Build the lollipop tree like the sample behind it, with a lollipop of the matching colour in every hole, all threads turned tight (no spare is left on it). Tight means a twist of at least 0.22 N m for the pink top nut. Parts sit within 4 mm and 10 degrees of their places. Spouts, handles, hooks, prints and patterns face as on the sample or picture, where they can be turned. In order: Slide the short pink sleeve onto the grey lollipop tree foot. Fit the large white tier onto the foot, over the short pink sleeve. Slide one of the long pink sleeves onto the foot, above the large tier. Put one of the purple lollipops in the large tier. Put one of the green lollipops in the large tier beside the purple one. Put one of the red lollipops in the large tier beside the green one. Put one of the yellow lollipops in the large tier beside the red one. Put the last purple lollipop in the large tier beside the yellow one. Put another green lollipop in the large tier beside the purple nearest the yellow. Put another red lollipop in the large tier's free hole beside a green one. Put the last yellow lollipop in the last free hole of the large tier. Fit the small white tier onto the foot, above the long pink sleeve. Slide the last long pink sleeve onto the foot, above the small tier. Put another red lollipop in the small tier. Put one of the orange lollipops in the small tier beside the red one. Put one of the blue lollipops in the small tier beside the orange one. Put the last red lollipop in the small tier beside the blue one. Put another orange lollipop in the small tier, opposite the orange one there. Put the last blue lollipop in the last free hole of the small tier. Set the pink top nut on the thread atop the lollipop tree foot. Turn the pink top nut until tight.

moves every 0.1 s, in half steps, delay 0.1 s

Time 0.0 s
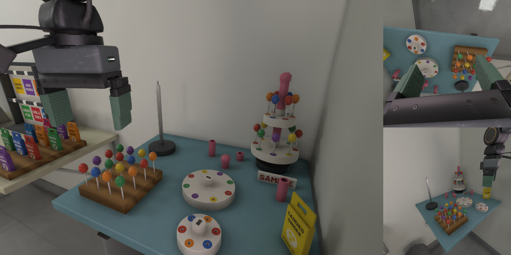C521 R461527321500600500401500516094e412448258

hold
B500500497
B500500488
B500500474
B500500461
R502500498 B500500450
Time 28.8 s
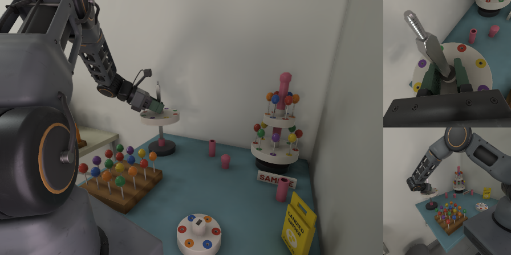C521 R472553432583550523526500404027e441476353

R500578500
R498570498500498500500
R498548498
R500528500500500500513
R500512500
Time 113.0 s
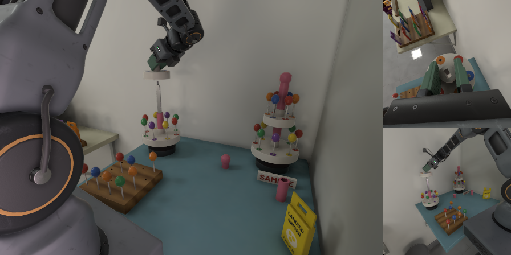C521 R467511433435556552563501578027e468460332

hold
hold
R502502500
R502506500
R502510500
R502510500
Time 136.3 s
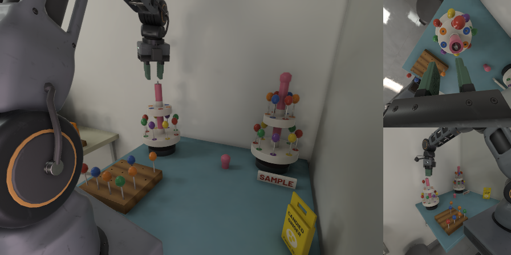C521 R468522420491599514590503544031e458458331

R513600411497470495500
R508602414495472495500
R500602415493472493500
R494602416491472491500
R491596424490476488500
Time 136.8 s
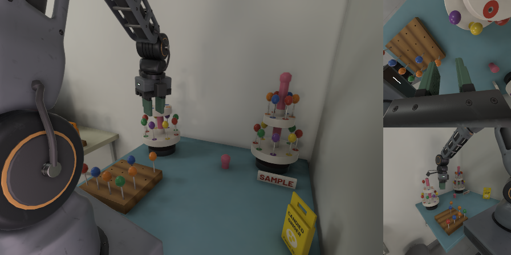C521 R470548396493600507574501567031e458453322

R491588438490480488500
R493570463493488493500
R496548483
R501524494
R500506498500500500500
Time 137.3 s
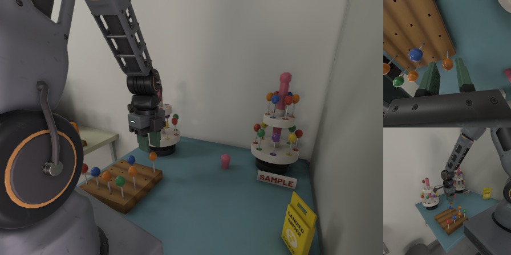C521 R469569382499600499563501577031e458456327

hold
hold
R500514502
R500526500
R500530500
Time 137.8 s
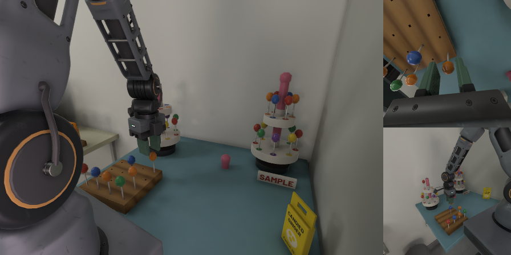C521 R469572382499600499563501577031e458456328

R500526500
R500516500
hold
hold
R502500500500500500485
hold
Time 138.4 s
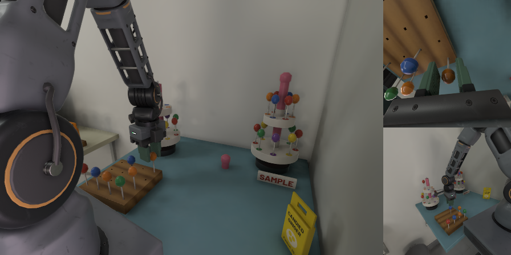C521 R469576382499600499563501577031e459458332

R500500500
hold
hold
hold
hold
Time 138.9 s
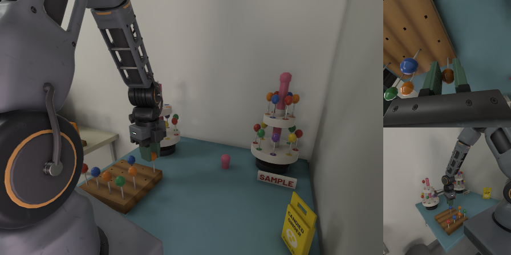C521 R469577382499600499563501577022e459458332

hold
R500480500
R500458500
R499430504500496500500
R498408514500492500500
R494390529500484500500
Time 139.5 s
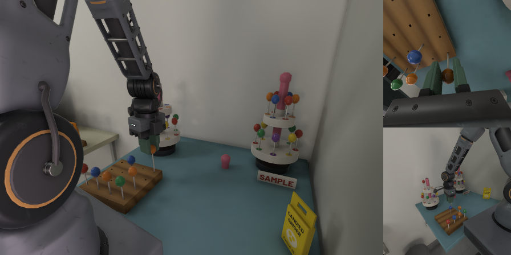C521 R469568382500600499562501578022e458455326

R489384547500476500500
R481390566500466500500
R472404583500458500500
R462420596500452500500
R459434603500446500500
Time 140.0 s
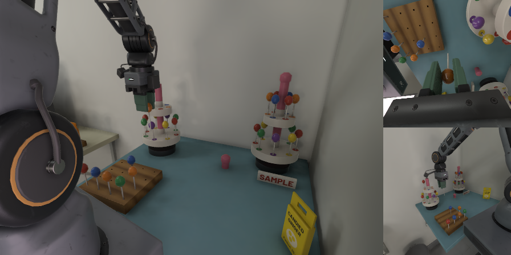C521 R465539396500600500540500591022e455452320

R464448610500444500500
R472462613500444500500
R489482606500450500500
R505502592500460500500
R511516562502474500500
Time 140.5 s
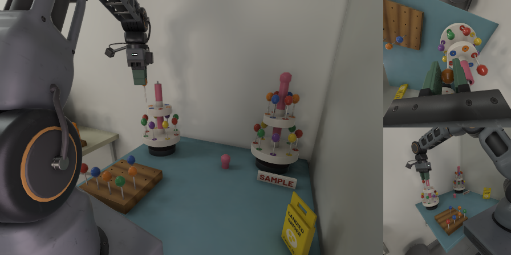C521 R457526425500600499492501600022e453464341

R507520533502486500500
R502512512
hold
hold
hold
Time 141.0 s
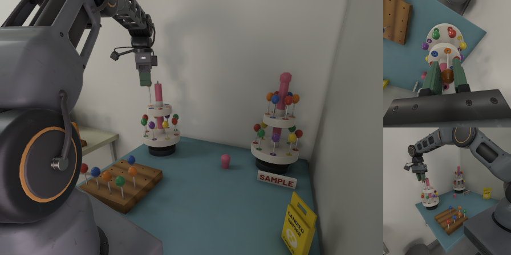C521 R458529434500600500480500598022e454472349

R500502500
R500504500499500504500
R500508498
R500510498499500504500
R500512500
R500512500
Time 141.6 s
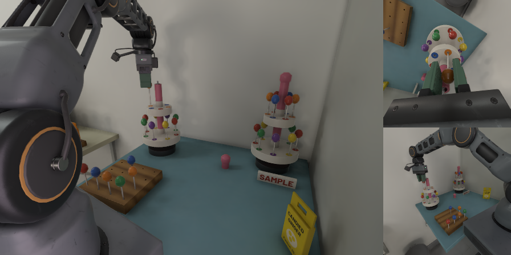C521 R458530434498600499480500598022e454472349

R500512500
R500510500
R500512500
R500512500
R500510500
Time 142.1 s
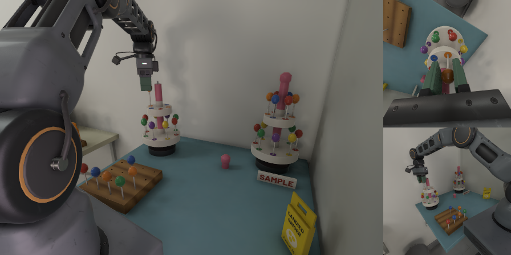C521 R458534434497600499480500598022e455472350

R500508500
R500508500498500498500
R500506502494500497500
R497504504494500497510
R500500502496500497509
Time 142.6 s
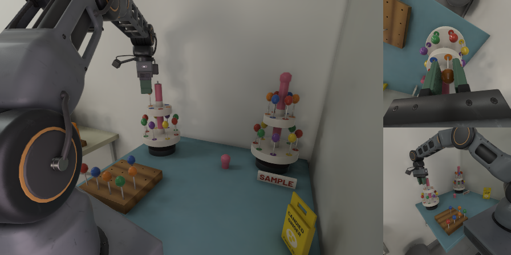C521 R458536434498600497480502598022e454474351

R500500500
hold
R500500500
hold
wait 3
R500482500
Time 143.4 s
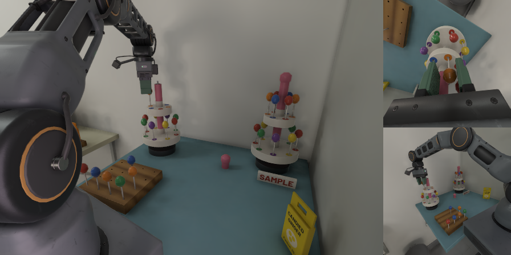C521 R458536434500600496480504598031e454475352

R500464498
R499450494
R498452484
R499476467
R497506449502500500500
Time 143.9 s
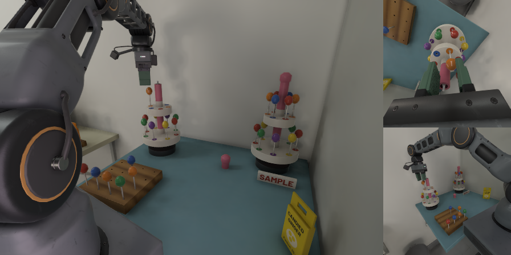C521 R458527433499600496480504598031e454472350

R496540431
R494562416502500498500
R491576408
R489578404502500500500
R490574398
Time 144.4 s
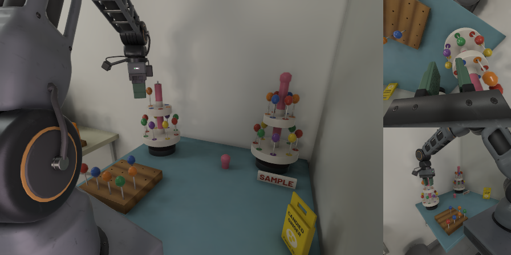C521 R456538413500600498480502598031e453460335

R491568394
R491566390500500500500
R493564392
R495566406
R494566426
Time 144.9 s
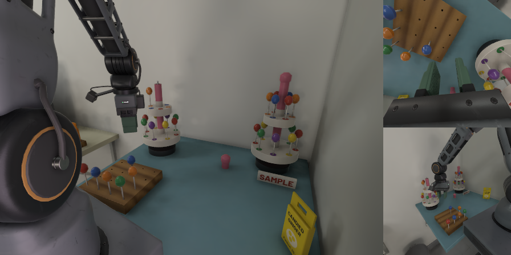C521 R454557385500600500480500598031e452452320

R496558457
R499542482500500500500
R501522496
hold
R500500500
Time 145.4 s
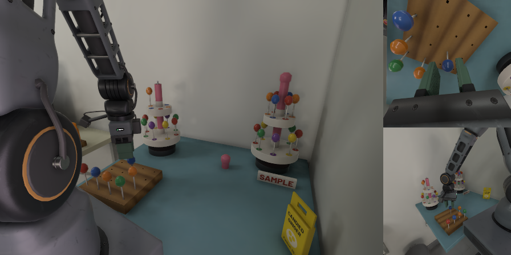C521 R453570374500600500480500598031e452453322

hold
R500502500
R500514500
R500526500
R500530500
R500526500
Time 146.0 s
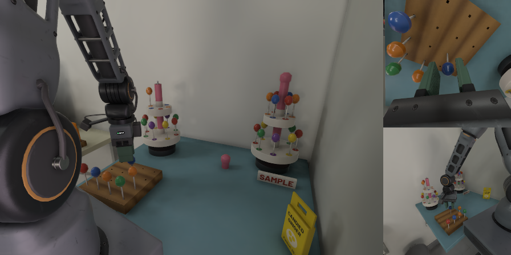C521 R453573374500600500480500598031e452454325

R500514500
hold
hold
R502500500500500500485
hold
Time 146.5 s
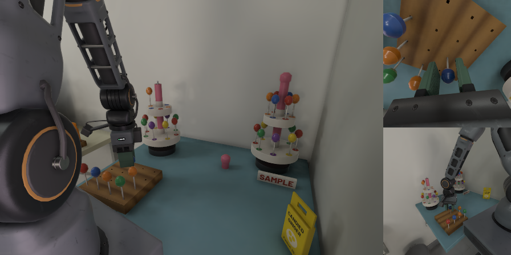C521 R453576374500600499480501598031e452456328

R500500500
hold
hold
hold
hold
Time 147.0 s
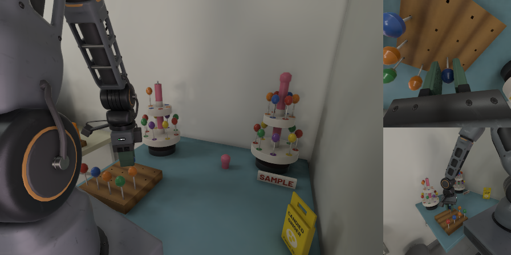C521 R453576374500600499480501598022e452456328

hold
R500482500
R500460502
R501434504500496500500
R502418514500492500500
R505414537500480500500
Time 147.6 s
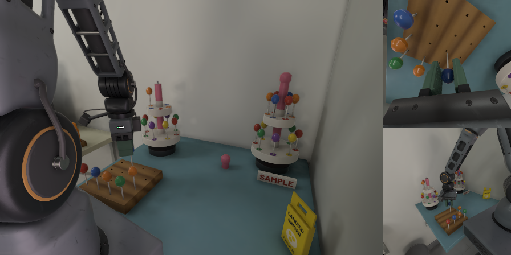C521 R453566375500600500478500597022e452453321

R510416560500468500500
R511420578498454500500
R510422588500444500500
R510424590500438500500
R511426590500436500500
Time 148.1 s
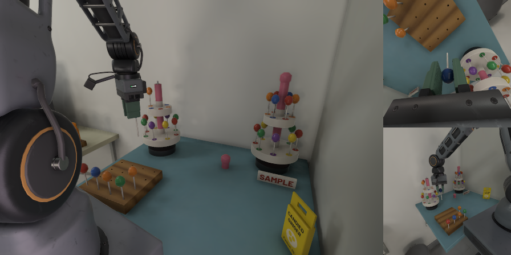C521 R455544394500600500442500582022e452452319

R517434593500438500500
R523444598500444500500
R524460588500454500500
R524478572502466500500
R518494547502478500500
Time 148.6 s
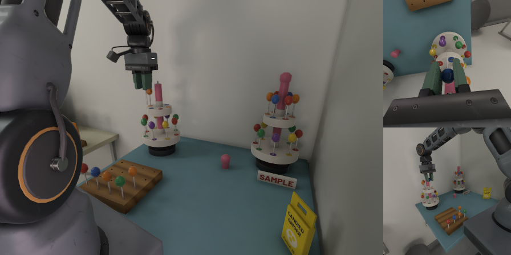C521 R460529418500600499410500543022e454459334

R509506525
R503508510500496500500
hold
hold
hold
hold
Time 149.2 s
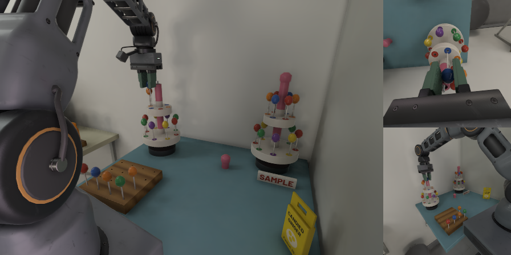C521 R462529423499600499407500536022e455464340

R498504500
R498508500500500502500
R498512500
R500512500
R500510498
R500510498
